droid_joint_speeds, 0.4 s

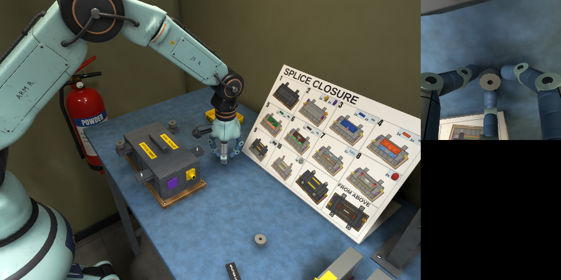R joints 9 36 88 2 47 -57, 533 -84 21, 0 0 -100, 68 74 0, 31, tips 0 -25 147, 20 11 146, -20 11 147. Torso joints 259. Base. Camera 121 -600 581, 46 66 -60, 81 -59 -2

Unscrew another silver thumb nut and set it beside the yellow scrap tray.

[0.00, -0.03, 0.00, 0.00, 0.03, 0.00, 0.76, 0.000, 0.004, 0.000, -0.002, 0.001, 0.000, 0.000, 0.000, 0.000, 0.000, 0.000, 0.000, 0.000]
